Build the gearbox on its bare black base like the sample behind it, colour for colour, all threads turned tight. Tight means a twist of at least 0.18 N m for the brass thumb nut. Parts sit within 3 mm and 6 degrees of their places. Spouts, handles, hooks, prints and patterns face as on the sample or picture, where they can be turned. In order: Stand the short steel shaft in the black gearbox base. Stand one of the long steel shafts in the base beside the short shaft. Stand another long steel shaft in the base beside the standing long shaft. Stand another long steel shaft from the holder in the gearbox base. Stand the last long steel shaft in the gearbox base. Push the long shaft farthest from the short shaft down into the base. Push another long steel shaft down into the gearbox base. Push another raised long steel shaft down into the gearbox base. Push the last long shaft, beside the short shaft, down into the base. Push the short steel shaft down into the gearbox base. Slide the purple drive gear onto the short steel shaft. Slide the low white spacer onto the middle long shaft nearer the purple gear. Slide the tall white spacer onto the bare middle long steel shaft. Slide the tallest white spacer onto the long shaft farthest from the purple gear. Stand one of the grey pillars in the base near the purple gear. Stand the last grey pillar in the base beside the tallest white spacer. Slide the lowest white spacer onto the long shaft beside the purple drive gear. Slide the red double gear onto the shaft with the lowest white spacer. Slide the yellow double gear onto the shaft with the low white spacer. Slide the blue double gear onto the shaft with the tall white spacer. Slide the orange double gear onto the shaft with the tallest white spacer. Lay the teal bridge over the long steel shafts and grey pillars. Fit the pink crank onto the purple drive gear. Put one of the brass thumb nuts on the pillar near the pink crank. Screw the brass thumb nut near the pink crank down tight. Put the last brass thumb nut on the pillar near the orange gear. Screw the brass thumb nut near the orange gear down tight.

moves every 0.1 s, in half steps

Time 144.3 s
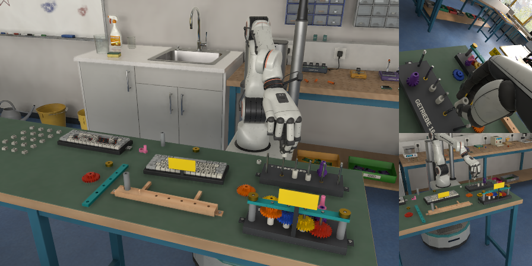C524 R572632512501600497520496402007t521552676i533580677m509579678r486561579l469559572e564555648

hold
R498500501
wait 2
R498498501
R498502501
R498510501t499509497
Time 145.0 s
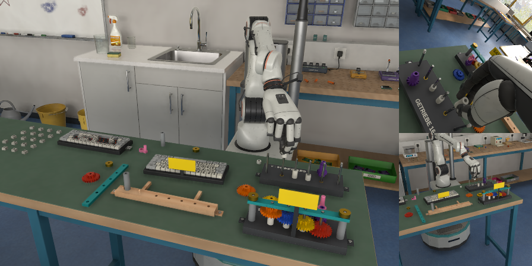C524 R571633512501600496520496402007t521552676i533580677m509579678r486561579l469559572e564555648

R498512501
hold
hold
hold
R499502503
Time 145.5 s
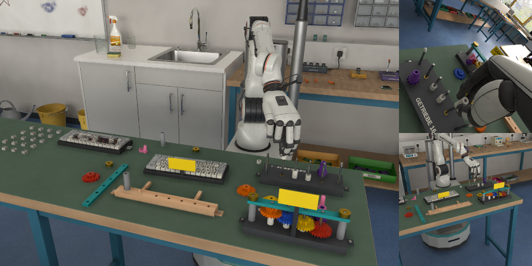C524 R571634512501600496520496402007t521552676i533580677m509579678r486561579l469559572e564555648

R498506505
R497504504
hold
hold
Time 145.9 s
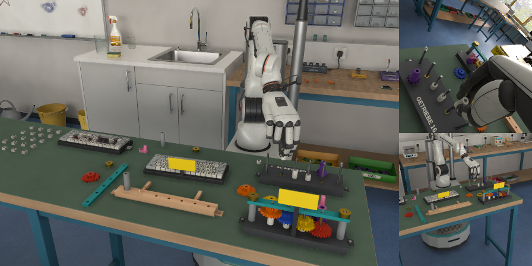C524 R571635512501600496520496402007t521552676i533580677m509579678r486561579l469559572e564555648

R498526501
R498550501
R498560501
R500556500
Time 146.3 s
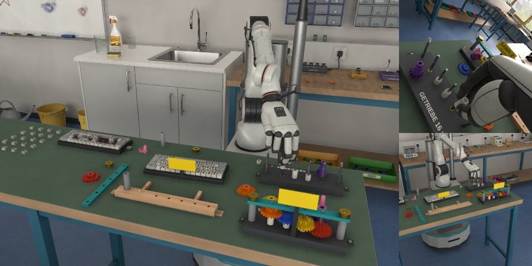C524 R571645512501600497520497402007t521552676i533580677m509579678r486561579l469559572e564554646

R500546500
R500532500
R498518501
hold
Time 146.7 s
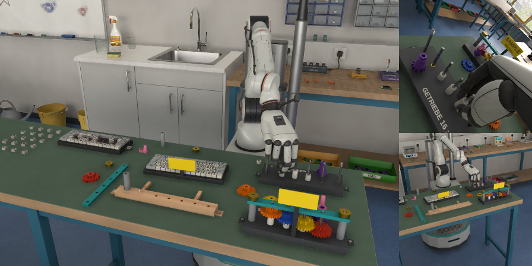C524 R571651512501600497520496402007t521551676i533579677m509579677r486561579l469559572e563554643

Rt500510498m500496499
R499500503501500502500
hold
R500502500
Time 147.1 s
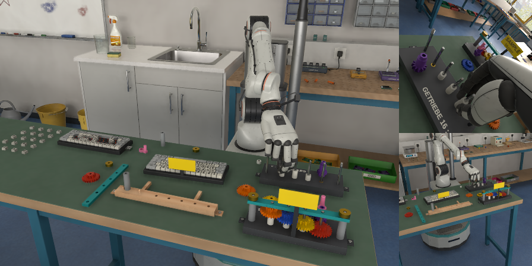C524 R571651512500600497520497402006t521552677i533580677m509579678r486561579l469559572e563554644

Rt500507498i499496499
Rt500502499i500499499m500499499
Rt500499500i500501500m500501500
Rt500499500i500502500m500502500
Rt500499500i500502500m500502500
Rt500498500i500503500m500503500
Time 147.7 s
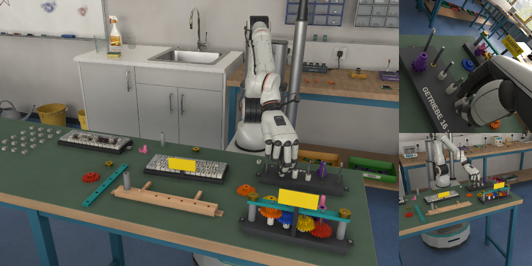C524 R571651512500600497520497402011t521549677i533582677m509582678r486561579l469559572e563554643

Rt500495500i500506500m500508500r500499502l500499502
R498498501t500493500i500508501m500509500r500496504
Rr500498509l501497507
Rr500499506l501498504
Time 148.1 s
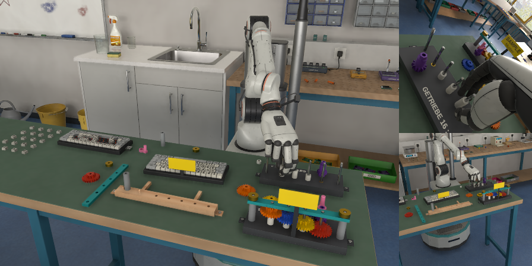C524 R571651512500600497520497402026t521543677i533590678m509591678r486558586l469557577e563554643

Rr500500504l501498507
Rr500500503l501499506
R498494501
R498474501r500500503
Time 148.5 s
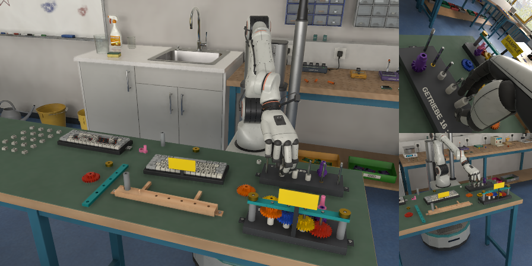C524 R571650512500600497520497402027t521542677i533590678m509591678r486558590l470555583e563554643

R496450502r500500503l500500501
R485428501r500500503
R469416500500502500500
R442422500
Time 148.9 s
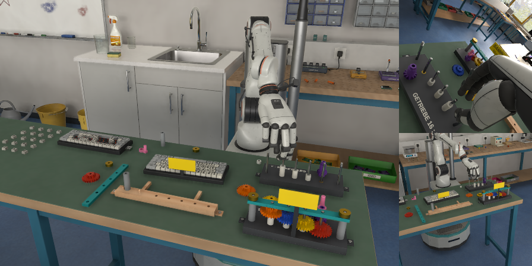C524 R566635512500600496519496402027t521542677i533590678m509591678r486557593l469555584e564555648

R417436503
R402458506502502499500
R397474509502504499500
R393486513
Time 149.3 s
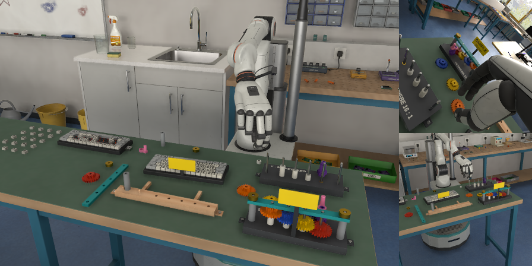C524 R545626513502600496518496402027t521542677i533590678m509591678r486557593l469555584e569554645

R395494518501504502500
R396502525
R401508529501504502500
R405510534501504502500
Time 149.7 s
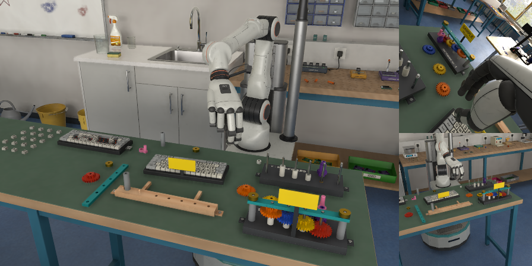C524 R524626519502600495515495401027t521542677i533590678m509591678r486557593l469555584e572553639

R408514539501504502500
R412516543
R414518547503504501500
R417520552
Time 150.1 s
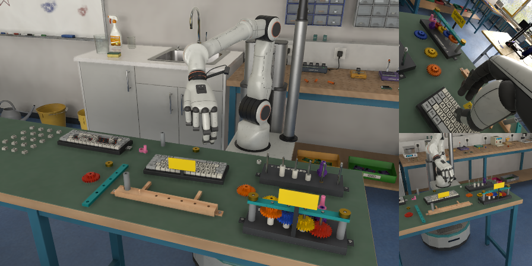C524 R504630528501600495513495401027t521542677i533590678m509591678r486557593l469555584e571553633

R420518555503504501500
R421518561
R425518566501504502500
R431518572
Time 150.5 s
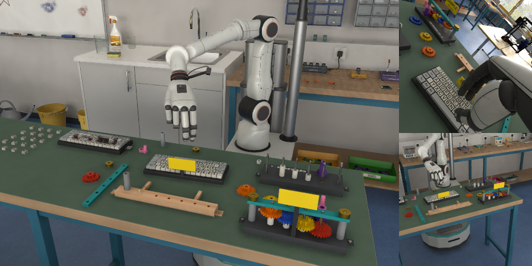C524 R488633542501600495510494401027t521542677i533590678m509591678r486557593l469555584e567552628

R434518575503502501500
R434518579503504501500
R435518586
R440518590504502500500
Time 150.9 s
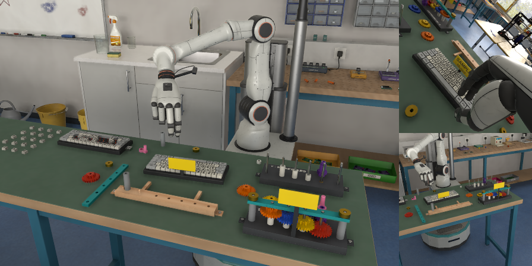C524 R473637560501600494508494401027t521542677i533590678m509591678r486557593l469555584e563552625

R443520593504504500500
R450520589
R457520584503502501500
R469524564503502501500
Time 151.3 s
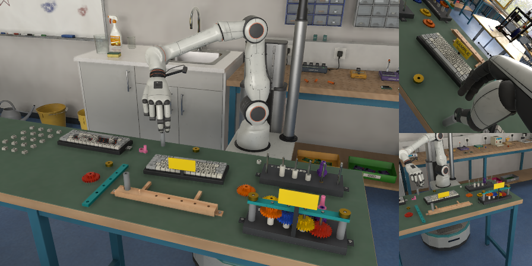C524 R463641578501600494506494400027t521542677i533590678m509591678r486557593l469555584e556552624

R482526545
R491518522
hold
hold
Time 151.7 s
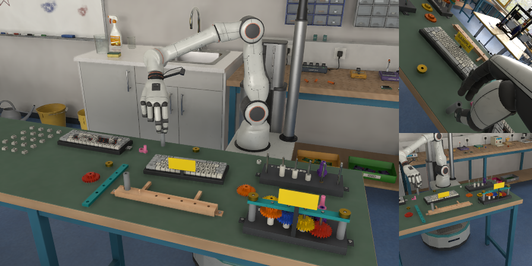C524 R461644582501600495506495400027t521542677i533590678m509591678r486557593l469555584e553552625

hold
hold
hold
R502498499
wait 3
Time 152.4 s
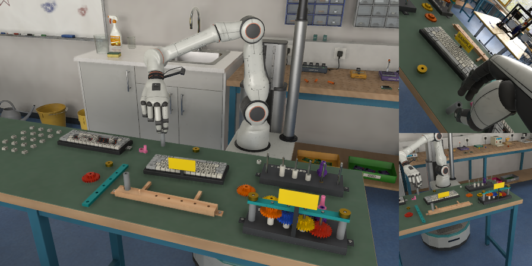C524 R461644582501600496506496400027t521542677i533590678m509591678r486557593l469555584e553552625

R501522502
R501542502
R500542500
R500530500
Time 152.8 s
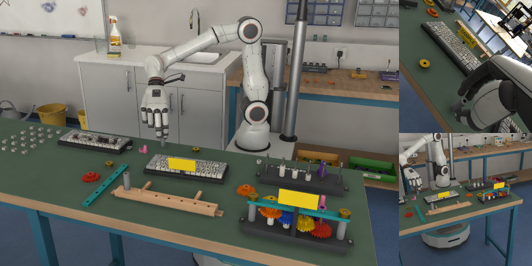C524 R461652582501600496506496400027t521542677i533590678m509591678r486557593l469555584e551553624

R500518500
hold
hold
hold
Rt501505500i500495500m500495500
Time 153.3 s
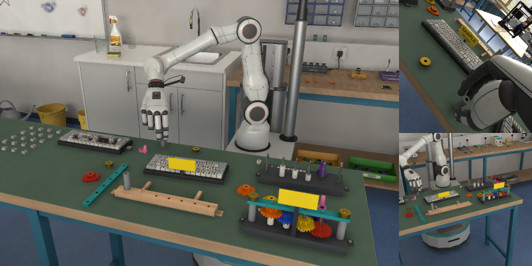C524 R461653582501600496506496400027t521542677i533590678m509591678r486557593l469555584e550553624

R502498499502502499500
Rt500505500i500494500m500495500
Rt500504500i500495500m500495500
Rt500504500i500494500m500495500
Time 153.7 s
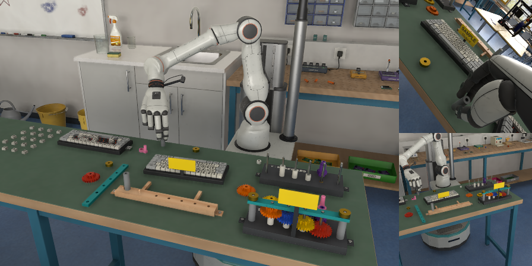C524 R461653582501600496505496400013t521549677i534583678m509584678r486557593l469555584e550553624

Rt500504500i500494500m500495500
Rt500499500i500500499m500498500
Rt500505498i499498499m500499499l501500500
Rt501510497i499496498m500497498r500500496l501501497
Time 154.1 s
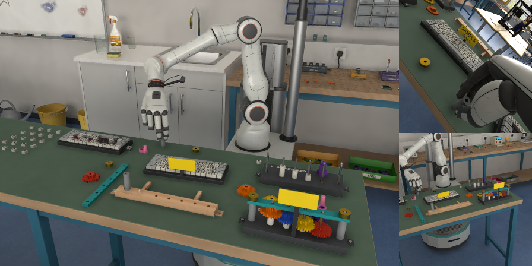C524 R461653582501600496505496400011t521549677i534581678m509582678r486558593l470555584e550553624

Rt501511497i499495499l501501496
R502494499t501508498r500500496
R504476498r500500496l501501497
R509456491t500507498r500500496l501501497
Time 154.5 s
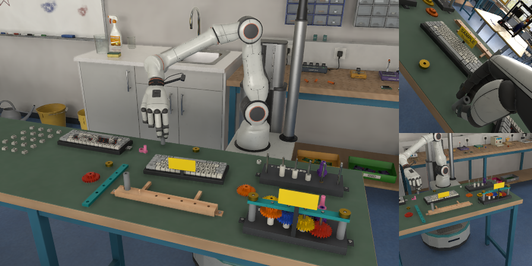C524 R461650582501600496505496400010t522550676i534581678m509582678r486558587l470557579e551553624

R529454463r500501496l501501497
R549462438r500501496l500501497
R566470421t500508497i499495498r500501496l500501497
R569478419t500509497m500496498r499501496l500501497
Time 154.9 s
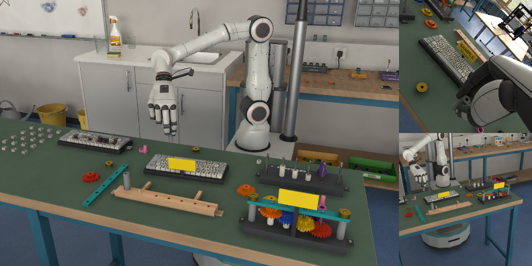C524 R473642568501600497505497400010t522550676i534581678m509582678r486559583l470558575e561552625

R575484416498500501500t500510497i499494498m500495498l500501497
R573486422r499502498
R575484425r500502498
R575484427l500500499
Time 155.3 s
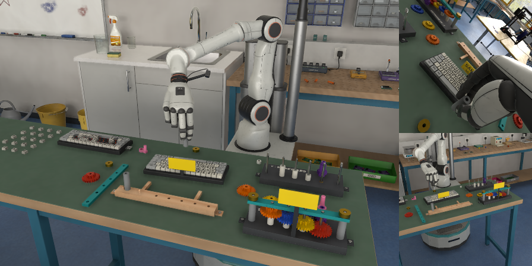C524 R489639551500600498505498400009t522550676i534580678m509581678r486560580l469559572e572552629

R576484429
R575484431
R577484435
R578486437
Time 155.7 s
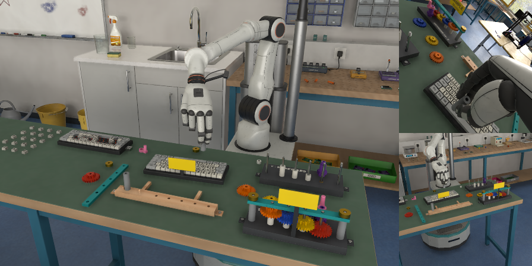C524 R505635536500600498505498400009t522550676i534580678m509581678r486561579l469559572e576554636

R579486439
R578484441497502499500
R580484445
R580484449
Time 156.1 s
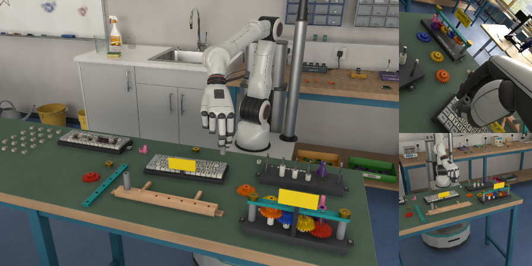C524 R523632524500600498504498400009t522550676i534580678m509581678r486561579l469559572e575554642

R581482451
R582482453
R582484455
R582486459
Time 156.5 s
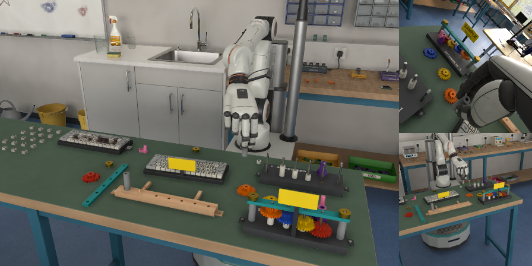C524 R541629514500600498504498400009t522550676i534580678m509581678r486561579l469559572e570554645

R584484463496500497500
R583484465
R586484466
R587484468
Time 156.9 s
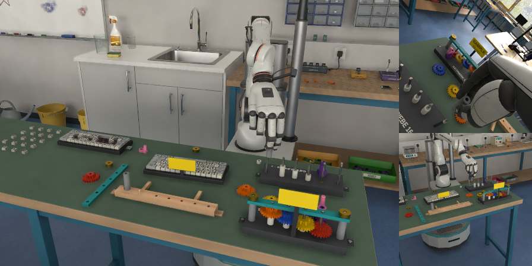C524 R560625506500600497504497400009t522550676i534580678m509581678r486561579l469559572e565554644

R585486474
R586486475499500498500
R590484478
R589484481
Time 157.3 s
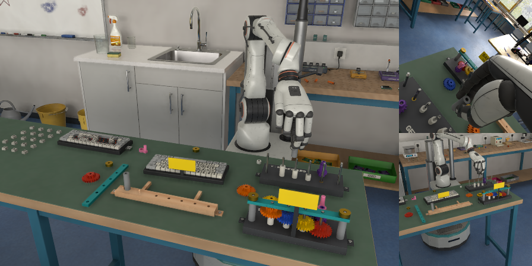C524 R580622501500600497503497400009t522550676i534580678m509581678r486561579l469559572e561553639

R589484485
R588484488499500498500
R589484491
R590486493499500498500
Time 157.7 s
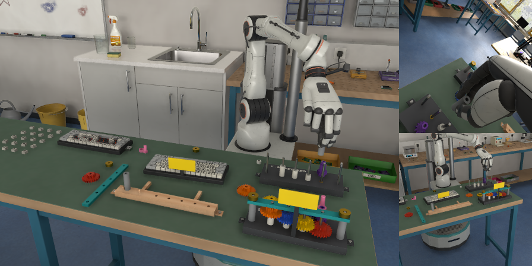C524 R600619498499600497503497400009t522550676i534580678m509581678r486561579l469559572e560552632

R582492495
R571498499
R551510499
R530520501
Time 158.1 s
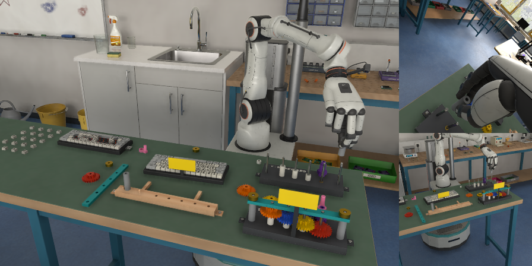C524 R614620497499600496503496400009t522550676i534580678m509581678r486561579l469559572e562552626

R512516501
Rt499506499i499496499m499497499
hold
hold
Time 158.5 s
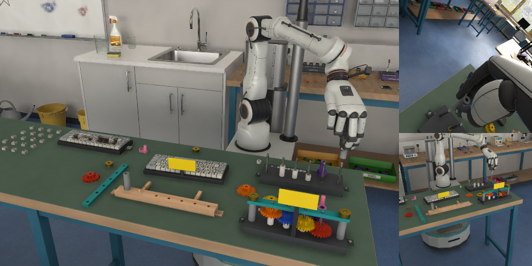C524 R615622497500600496503496400010t521550677i534580678m508581678r486561579l469559572e562552625

Rt500507498
hold
R497498504
R496498504
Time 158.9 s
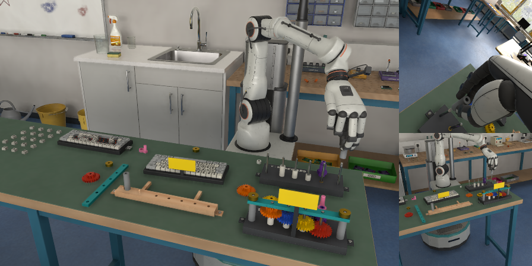C524 R615622497500600496503496400009t521550677i534580678m508581678r486561579l469559572e562552626

hold
hold
hold
R498514501499502498500
R498528501499502494500
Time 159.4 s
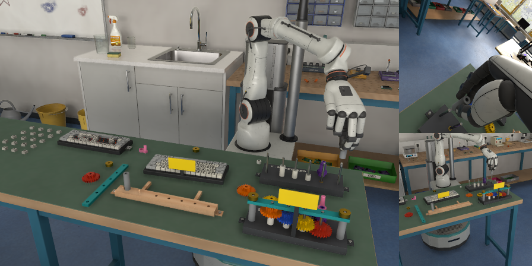C524 R615623497500600496503496400009t521550677i534580678m508581678r486561579l469559572e562552626

R498524501
hold
R497498504
hold
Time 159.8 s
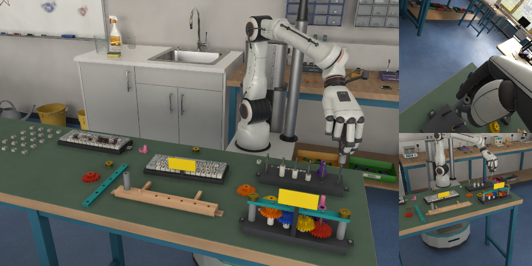C524 R615626497503600496502496400009t521550677i534580678m508581678r486561579l469559572e562552626

hold
hold
R498506501
R498512501
hold
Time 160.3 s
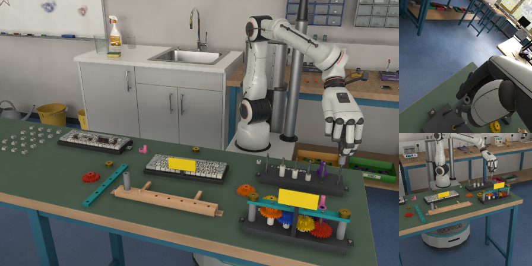C524 R615628497503600496502496400009t521550677i534580678m508581678r486561579l469559572e562552626

R498500501
hold
hold
R499520503
R499544503
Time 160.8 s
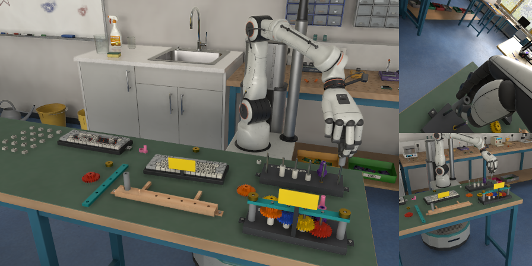C524 R615629497503600496502496400009t521550677i534580678m508581678r486561579l469559572e562552626

R498556501
R498552501
R498548501
R498544501498500501500
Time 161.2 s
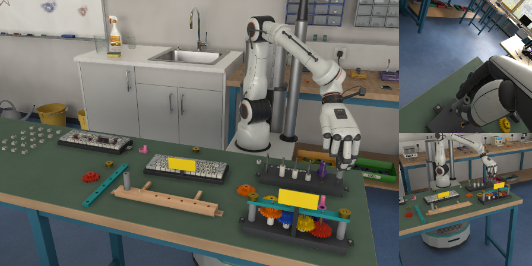C524 R615642497502600496502496400009t521550677i534580678m508581678r486561579l469559572e563552623

R498536501
R497526504
R496512502
hold
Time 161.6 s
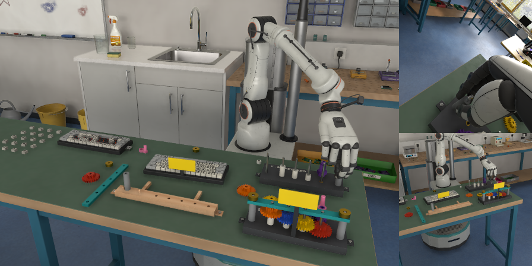C524 R615647497502600496502496400009t521550676i534580678m508581678r486561579l469559572e564552622

R498500501
Rt500509497i499495498
Rt500507498i499496499
Rt500502500i500499500m500499500
Rt500499500i500501500m500501500
Rt500499500i500502500m500502500
Rt500498500i500502500m500502500
Rt500498500i500503500m500503500
Rt500495500i500507500m500506500r500499502l500499502
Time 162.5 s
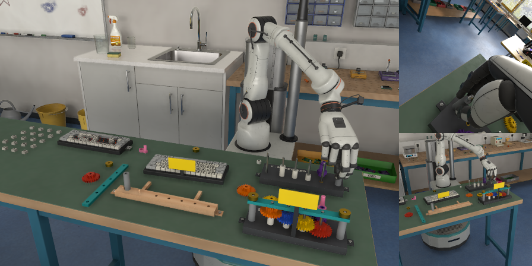C524 R615648497502600496502496400015t521547677i534583678m508584678r486561579l469559572e564552622

Rt500494500i500509500m500507500r500496504
Rt500496500i500506500r500498508l501497507
Rr500499506l501499504
R499494503r500500504l501498507
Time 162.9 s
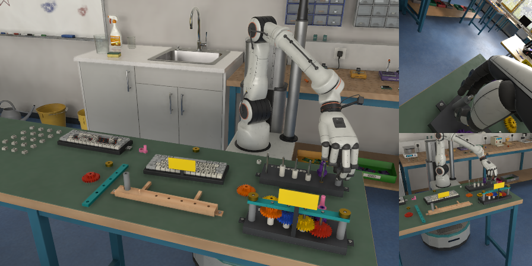C524 R615648497502600496502496400027t521542677i534591678m508591678r486558587l469557578e564552622

R499472503r500500503l501499506
R494448501r500500503
R471432501r500500503
R446430500r500500503l500500501
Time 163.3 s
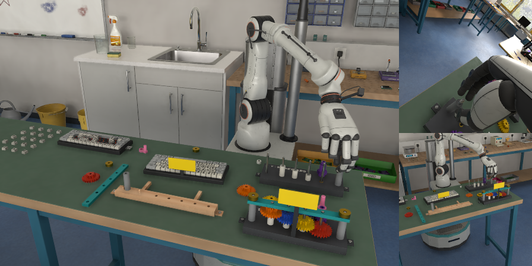C524 R613638497502600495502495400027t521542677i534591678m508591678r486558591l470555584e562552625

R420448500r500500503
R402472500m501500500
R392490498
R389498497501498502500
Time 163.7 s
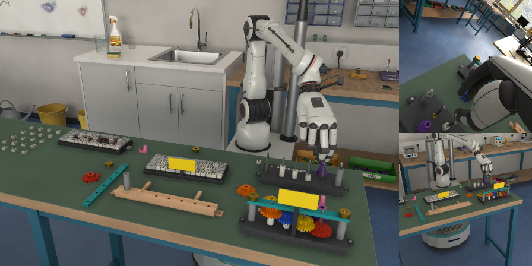C524 R596631497503600496502495400027t521542677i534591678m509591678r486557593l469555584e561552633

R391502500
R388502500
R390500499
R390502499
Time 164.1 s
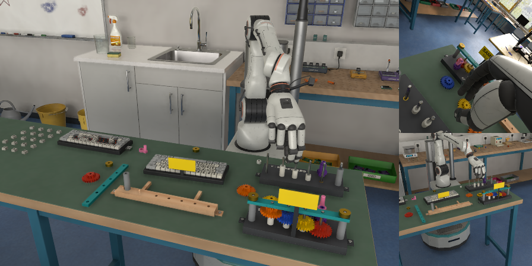C524 R569631496503600496503496400027t521542677i534591678m509591678r486557593l469555584e563552634

R390502499
R392502498
R392502498
R390502499500500504500
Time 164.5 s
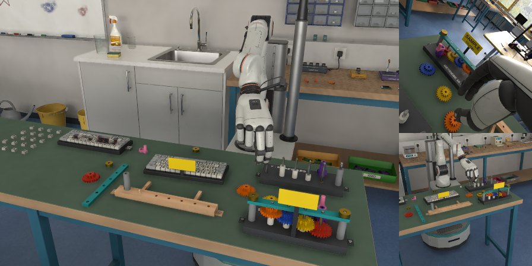C524 R545632495503600496503496400027t521542677i534591678m509591678r486557593l469555584e564552630

R390502499
R393502500
R390502499
R393502500501498502500
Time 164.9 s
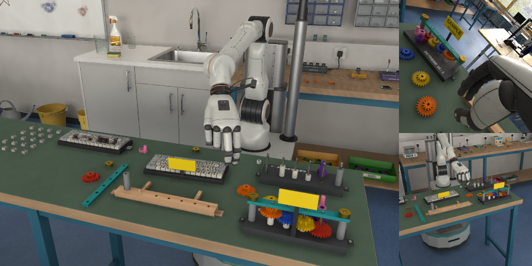C524 R521632495502600496504496400027t521542677i534591678m509591678r486557593l469555584e560552621

R394502499
R394502499
R392502498
R392502498
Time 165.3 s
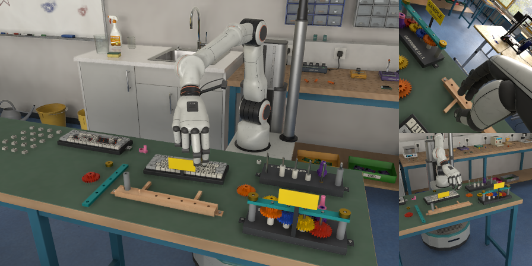C524 R497633494502600496505496400027t521542677i534591678m509591678r486557593l469555584e551554611

R393502500499500503500
R391500500
R393500500
R393502500
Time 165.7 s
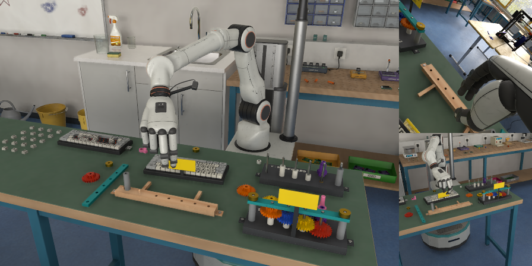C524 R473634494502600496505496400027t521542677i534591678m509591678r486557593l469555584e538559602

R394502499
R394502499499500503500
R399504499
R412510499
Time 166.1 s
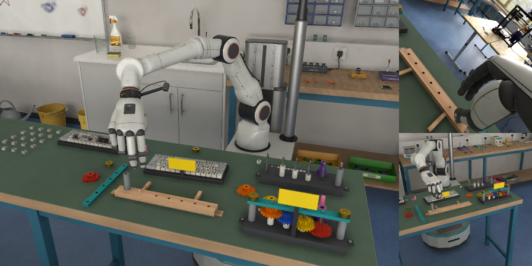C524 R450635493502600496506496400027t521542677i534591678m509591678r486557593l469555584e522568593

R440520501
R465526502
R487518500499500503500
hold
